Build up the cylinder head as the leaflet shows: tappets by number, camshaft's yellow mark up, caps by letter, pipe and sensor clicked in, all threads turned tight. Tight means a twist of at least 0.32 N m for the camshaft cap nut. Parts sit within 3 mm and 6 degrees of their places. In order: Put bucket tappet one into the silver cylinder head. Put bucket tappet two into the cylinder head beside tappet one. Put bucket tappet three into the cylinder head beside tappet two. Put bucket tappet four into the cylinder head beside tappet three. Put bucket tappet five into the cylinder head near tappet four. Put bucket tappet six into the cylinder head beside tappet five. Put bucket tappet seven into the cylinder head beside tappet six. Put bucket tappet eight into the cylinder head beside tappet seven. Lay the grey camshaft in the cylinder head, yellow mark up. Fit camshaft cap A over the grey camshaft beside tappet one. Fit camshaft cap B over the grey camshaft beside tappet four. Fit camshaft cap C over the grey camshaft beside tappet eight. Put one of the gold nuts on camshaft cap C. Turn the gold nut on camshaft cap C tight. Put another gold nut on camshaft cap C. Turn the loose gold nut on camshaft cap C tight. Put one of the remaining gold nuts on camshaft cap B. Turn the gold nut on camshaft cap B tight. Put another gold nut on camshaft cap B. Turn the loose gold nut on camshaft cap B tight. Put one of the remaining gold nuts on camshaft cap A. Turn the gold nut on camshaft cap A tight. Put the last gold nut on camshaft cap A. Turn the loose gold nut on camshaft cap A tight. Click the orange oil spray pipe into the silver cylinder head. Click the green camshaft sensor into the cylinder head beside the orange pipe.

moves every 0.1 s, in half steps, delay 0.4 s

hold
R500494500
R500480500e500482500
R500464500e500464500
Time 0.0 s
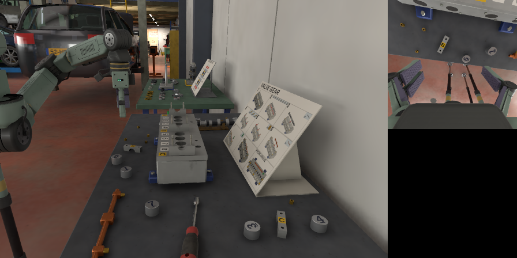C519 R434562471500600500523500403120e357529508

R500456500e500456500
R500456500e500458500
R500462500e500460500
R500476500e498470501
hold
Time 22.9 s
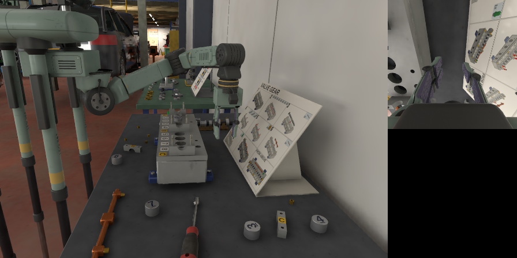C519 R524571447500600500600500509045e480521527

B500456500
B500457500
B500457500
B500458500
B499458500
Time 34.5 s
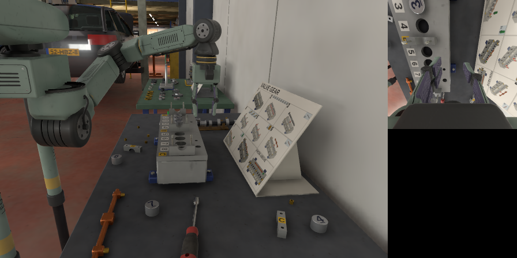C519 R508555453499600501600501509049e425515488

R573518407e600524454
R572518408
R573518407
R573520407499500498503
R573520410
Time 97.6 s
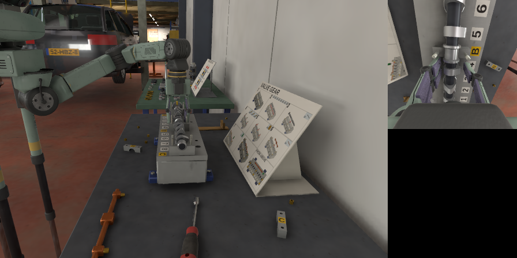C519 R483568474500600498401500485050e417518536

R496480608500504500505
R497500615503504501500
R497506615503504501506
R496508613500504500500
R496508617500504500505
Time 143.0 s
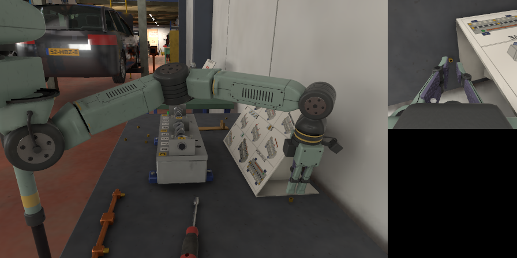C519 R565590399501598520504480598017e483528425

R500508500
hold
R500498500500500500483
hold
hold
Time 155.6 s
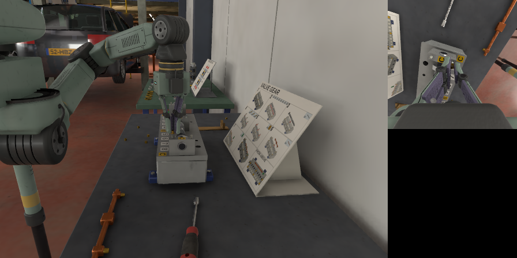C519 R482556415500600500407500462006e410517465

R500510500
hold
hold
R500506500500548500500
R500506500500596500500e518534513
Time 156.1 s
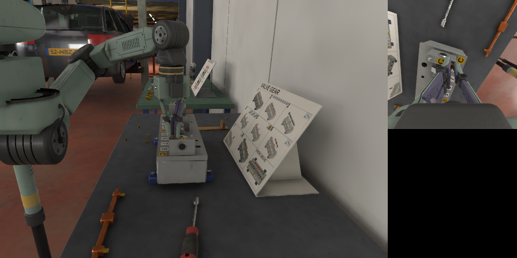C519 R482558415500600500407500462006e410518466

R501504502500614500500e511522508
R501504502500616500500e504510503
R501504502500616500500e500502500
R500504500500614500500e497498499
R500504500500616500500e502500499
R502504499500618500500e499496498
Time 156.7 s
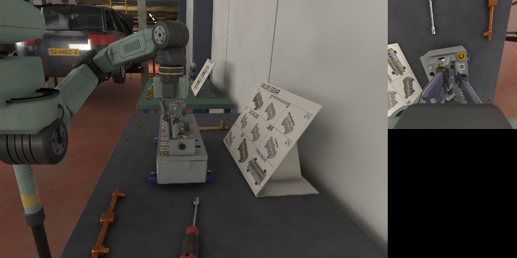C519 R482558416500600500402500518006e412523467

R502504499500616500500e503502501
R502504499500616500500e504506503
R502504499500618500500e500500500
R502502499500616500500e500500500
R501502497500614500500e500500500
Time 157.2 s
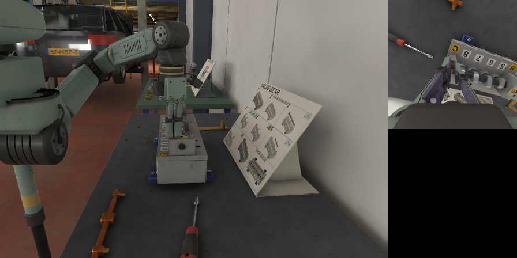C519 R482558416500600500470500596006e412523467

R499502498500616500500e504506503
R499502498500618500500e504506503
R499502498500616500500e497496499
R499502498500616500500e498500501
R499502498500616500500e501504502
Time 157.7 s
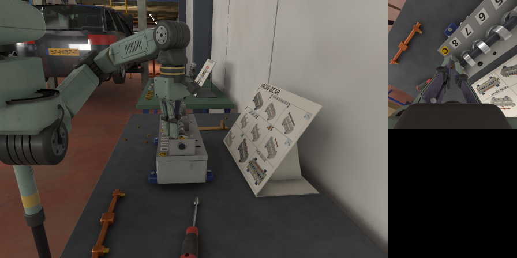C519 R483558416500600500571500570006e413523467

R499502498500616500500e501504502
R499502498500616500500e500500500
R499502498500616500500e497496499
R497500499500614500500e495494498
R497500499500614500500e501506502
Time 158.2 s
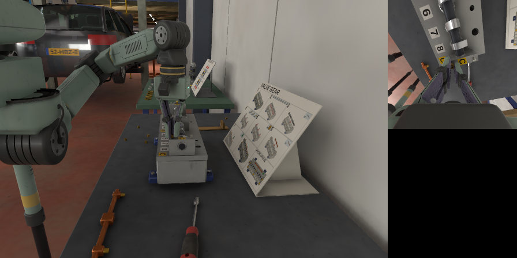C519 R483558415500600500595500469006e413523467

R498500501500608500500e500502500
R500500500500568500500
R500500500
hold
R500500500500500500500
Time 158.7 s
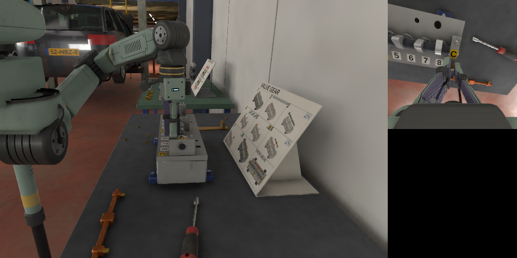C519 R482558415500600500516500401006e413523467

R500500500500500500510
hold
hold
hold
R500500500500492500500e494490497
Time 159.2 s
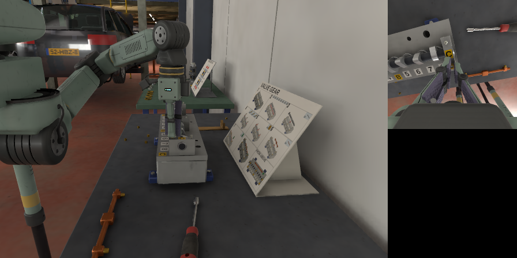C519 R482558415500600500486500401006e413524467

R500500500500452500500e480466488
R500500500500408500500
R500500500500390500500e485474490
R503500501500386500500e500500500
R503500501500384500500e506508503
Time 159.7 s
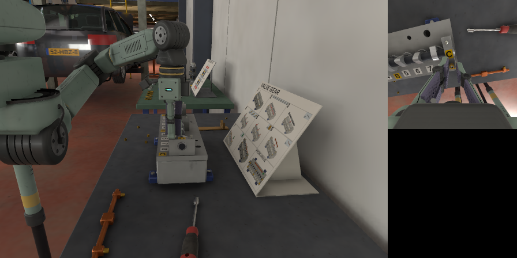C519 R482559415500600500494500400016e413523467

R501500502500388500500e505508504
R500500500500388500500e498500501
R500500500500386500500e497498499
R501500502500384500500e495496498
R501500502500386500500e496498500
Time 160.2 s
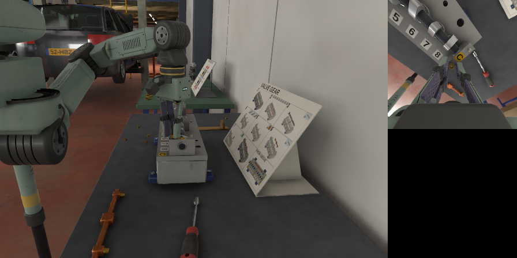C519 R483558415500600500584500445016e410517465

R498500501500384500500e499504503
R498500501500386500500e502508504
R498500501500386500500e495496498
R500500500500386500500e495494498
R500500500500384500500e498502501
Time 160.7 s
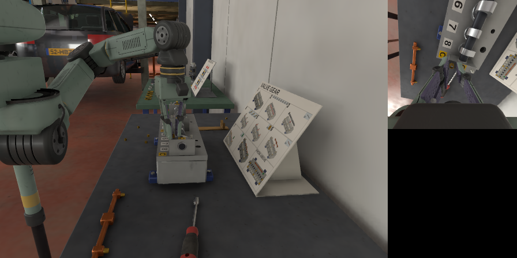C519 R483558416500600500588500548016e410517465

R500500500500386500500e502508504
R498500501500386500500e498502501
R497500499500386500500e497496499
R497500499500386500500e497498499
R500500500500386500500e503502501
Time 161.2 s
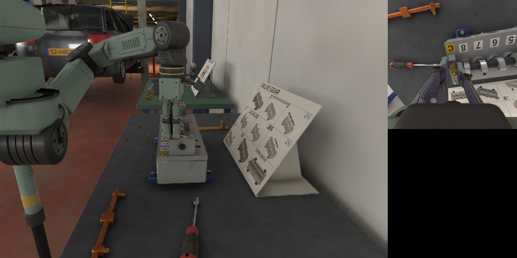C519 R482559416500600500497500600016e409517465

R500500500500384500500e505506502
R499500498500388500500e502500499
R499500498500386500500e498494496
R502498499500394500500e498492496
R502500499498436501500
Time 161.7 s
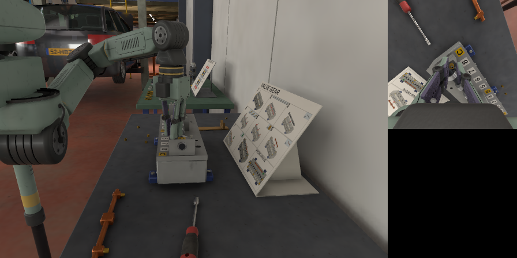C519 R482558416500600500410500544016e409517465

R500500500498476501500
R498500501500496500500
hold
R500500500500502500484
hold
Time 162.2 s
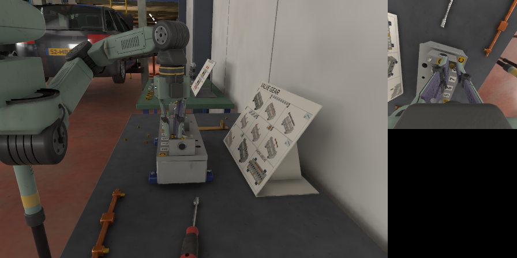C519 R482558415500600499407500463016e409516465

hold
hold
hold
hold
hold
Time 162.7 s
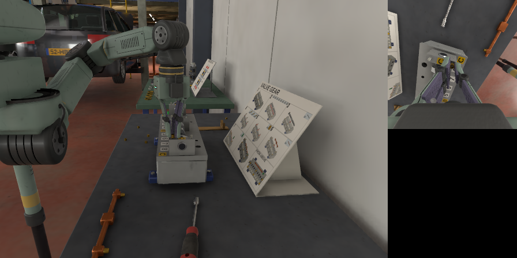C519 R482558415500600500407500462008e408516465

hold
R500500500500508500500
R500500500500548500500e521534514
R500500500500590500500e530548518
R500500500500610500500e520532512
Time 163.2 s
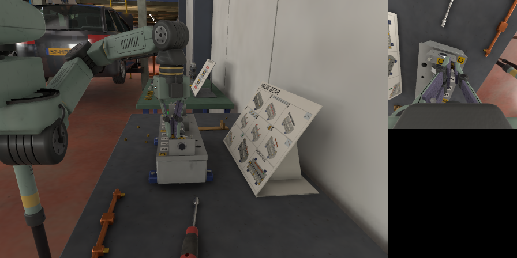C519 R482558415500600499407500463006e408516465

R500500500500614500500e506510503
R500500500500614500500e497496499
R500500500499616498500e492492497
R500500500499616498500e501504502
R502500499500616500500e505506502
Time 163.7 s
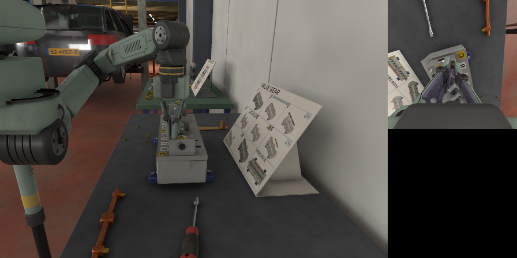C519 R482558416500600500404500529006e413523467

R502500499500614500500e502498499
R502500499500614500500e500498500
R502500499500614500500e500498500
R502500499500614500500e504506503
R501500497500614500500e504506503
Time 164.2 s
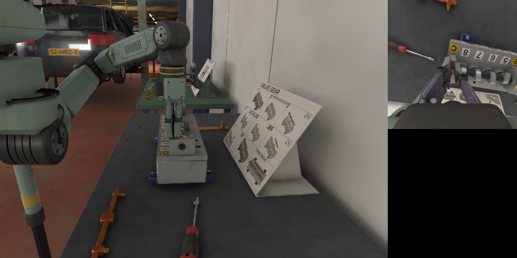C519 R482558416500600500482500598006e413523467

R501500497500614500500e497496499
R499500498500614500500e497498499
R499500498500614500500e498500501
R499500498500614500500e500500500
R499500498500612500500e500498500
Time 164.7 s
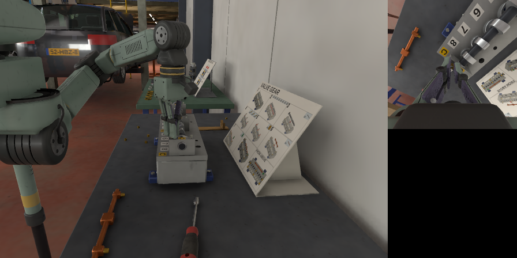C519 R483559416500600500579500561006e413524467

R499500498500616500500e500498500
R499500498500614500500e497496499
R499500498500614500500e503504501
R499500498500614500500e503506501
R497500499500614500500e497498499
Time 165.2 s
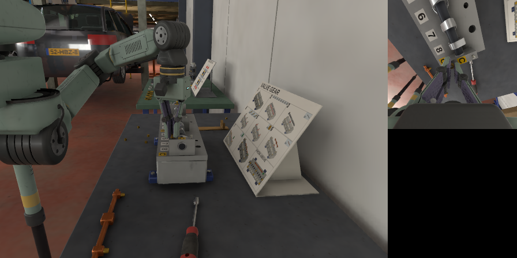C519 R483559415500600500591500458006e413523467

R498500501500606500500e507516505
R500500500500568500500
R500500500
hold
R500500500500500500500
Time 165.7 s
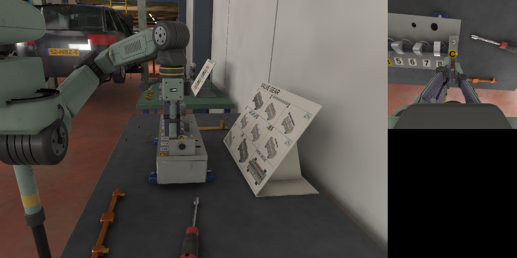C519 R482559415500600500506500400006e413523467

hold
R500500500500500500510
hold
hold
hold
R500500500500492500500
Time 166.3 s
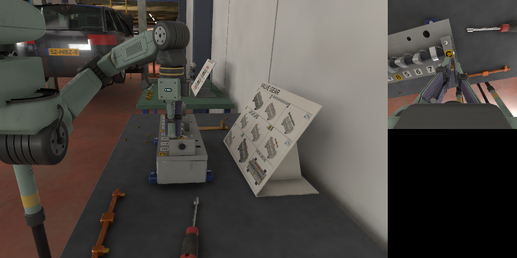C519 R482559415500600500486500401006e415526468

R500500500500452500500e479468491
R500500500500408500500
R500498500500388500500e474458484
R501500502500386500500e485476490
R503500501500386500500e494490497
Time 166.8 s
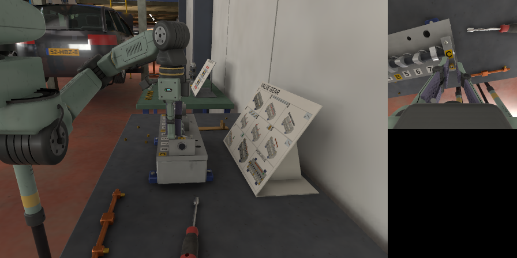C519 R482559415500600500489500401016e415526468

R503500501500386500500e501502502
R501500502500384500500e502506504
R501500502500388500500e497504504
R500500500499388498500e498502501
R500500500500386500500e498502501
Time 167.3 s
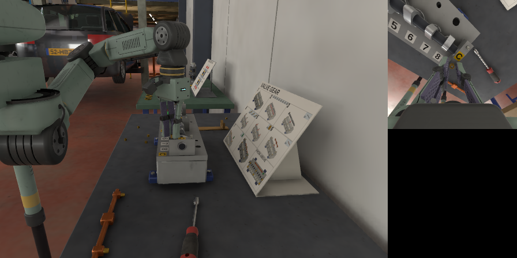C519 R482559415500600500576500436016e410517465

R498500501500386500500e497498499
R498500501500386500500e497498499
R498500501500386500500e501504502
R500500500500386500500e504508503
R500500500500388500500e497496499
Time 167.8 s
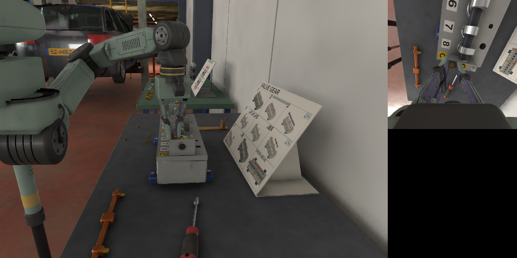C519 R483559415500600500592500539016e410517465

R498500501500386500500e495494498
R498500501500384500500e498502501
R500500500500388500500e504508503
R500498500500388500500e500500500
R499500498500386500500e499496498
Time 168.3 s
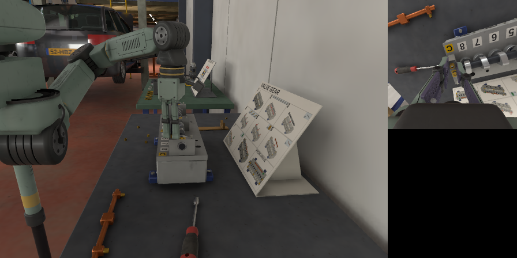C519 R482559416500600500509500600016e409517465

R499500498500384500500e499496498
R499500498500386500500e500500500
R500500500500388500500e500500500
R500500500498394501500e500500500
R500500500498434501500e500500500
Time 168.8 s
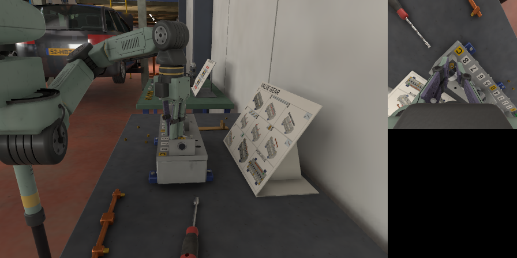C519 R482559416500600500415500553016e409517465

R500500500500476500500
hold
hold
R500500500500500500484
hold
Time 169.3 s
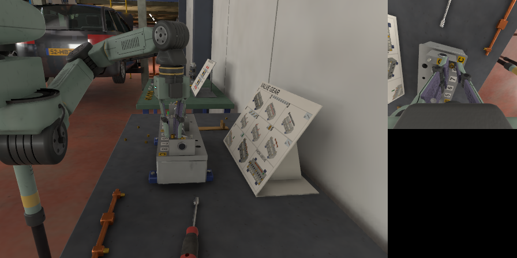C519 R482559415500600500407500464016e409517465

hold
hold
hold
R500500500
hold
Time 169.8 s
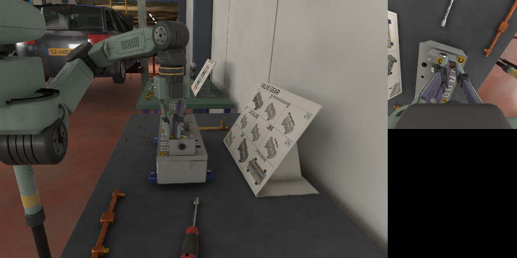C519 R482559415500600500407500462009e409517465

hold
R500500500500508500500
R500500500500548500500
R500500500500592500500
R500500500500610500500e517530511
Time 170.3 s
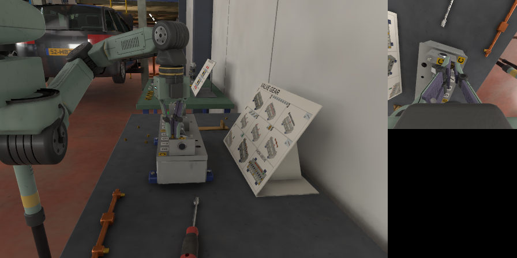C519 R482559415500600500407500462007e409517465

R500500500500616500500e505506502
R500500500500616500500e496494497
R500500500500616500500e497498499
R500500500500614500500e498498501
R502500499500614500500e504504503
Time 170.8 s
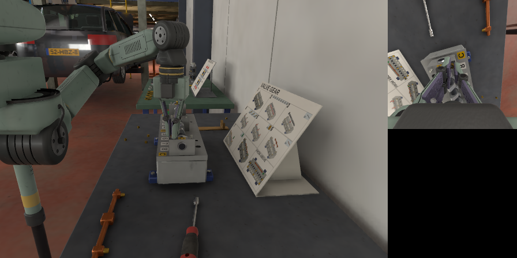C519 R482559416500600500404500529006e413523467

R502500499500616500500e503502501
R502500499500616500500e497498499
R502500499500616500500e495492498
R502500499500616500500e500498500
R501500497500612500500e501502502
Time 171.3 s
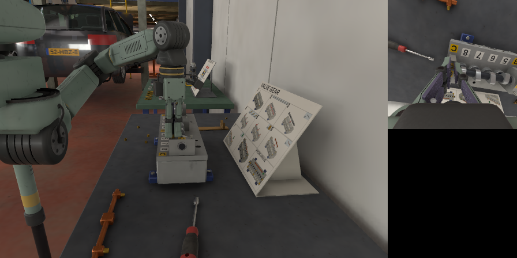C519 R482559416500600500482500598006e413523467

R501500497500614500500e501502502
R499500498500616500500e500500500
R499500498500614500500e497498499
R499500498500612500500e503504501
R499500498500614500500e504506503
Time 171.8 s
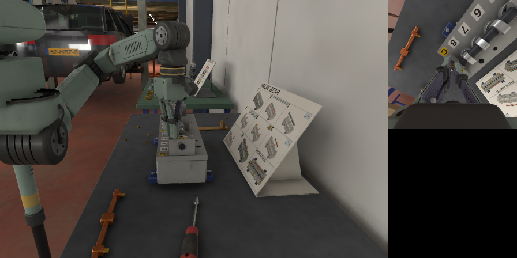C519 R483559416500600500579500562006e413523467

R499500498500616500500e500498500
R499500498500612500500e497498499
R499500498500616500500e497498499
R499500498500616500500e499504503
R497500499500614500500e501504502
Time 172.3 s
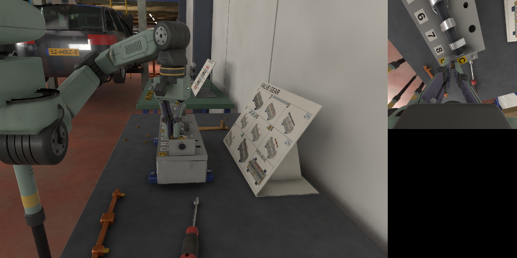C519 R483559415500600500591500458006e413523467

R498500501500608500500e510520506
R500500500500568500500
R500500500500524500500
hold
hold
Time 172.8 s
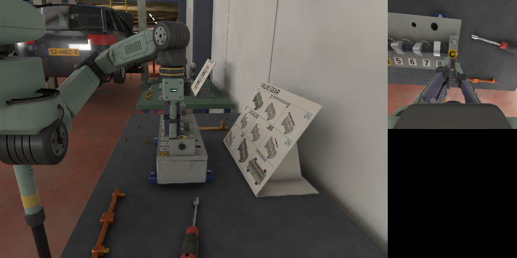C519 R482559415500600500507500400006e413523467

R500500500500500500510
hold
hold
hold
R500500500500492500500
R500500500500452500500
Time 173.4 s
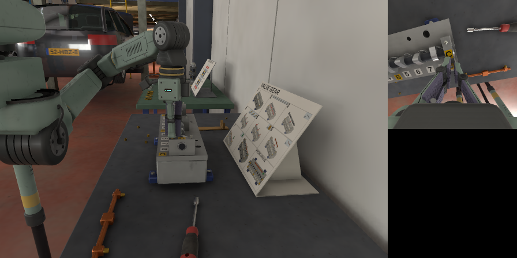C519 R482559415500600500486500401007e415526468

R500500500500408500500e467446484
R500500500500388500500e467446481
R501500502500386500500e484476490
R503500501499384498500e494494497
R503500501499386498500e497498499
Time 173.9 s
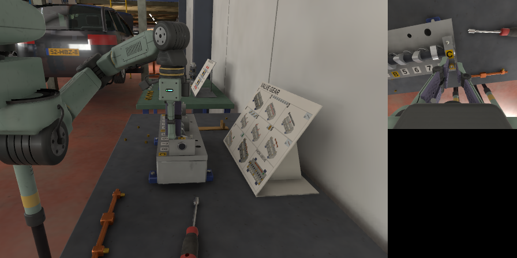C519 R482559415500600500501500400016e414524468

R500498500500388500500e501502502
R501500502500386500500e505508504
R501500502500384500500e500500500
R498500501500384500500e495496498
R498500501500384500500e498502501
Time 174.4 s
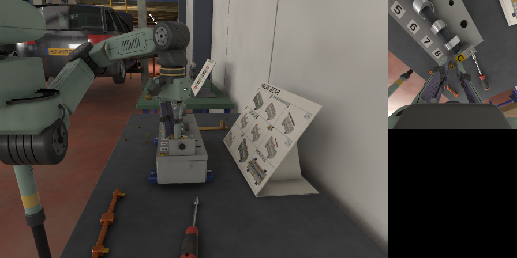C519 R483559415500600500589500455016e409517465

R500500500500386500500e502506504
R500500500500388500500e498500501
R498500501500386500500e496498500
R498500501500384500500e498502501
R500500500500386500500e498502501
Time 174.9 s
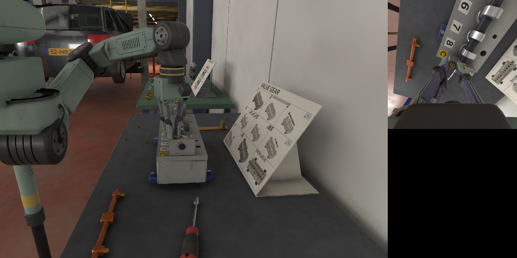C519 R482559416500600500581500558016e410517465

R500500500500386500500e498500501
R498500501500384500500e498502501
R497500499500384500500e501504502
R499500498500384500500e497496499
R501500497500386500500e498492496
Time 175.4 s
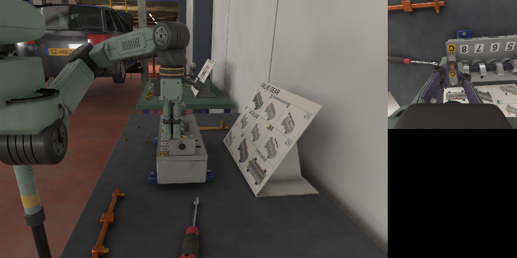C519 R482559416500600500487500599016e409517465

R500500500500386500500e503504501
R500500500500386500500e503504501
R500500500500392500500e495490496
R499500498500432500500
R499500498500476500500
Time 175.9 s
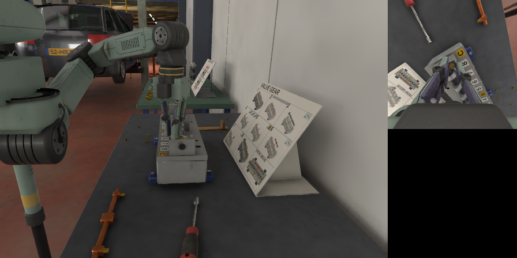C519 R482559415500600500406500534016e409517465

R500500500
hold
R500500500500502500484
hold
hold
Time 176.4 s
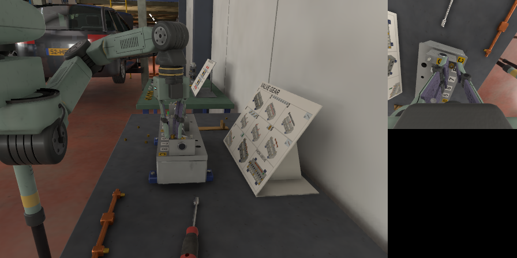C519 R482559415500600500408500462016e408515464

hold
hold
hold
hold
hold
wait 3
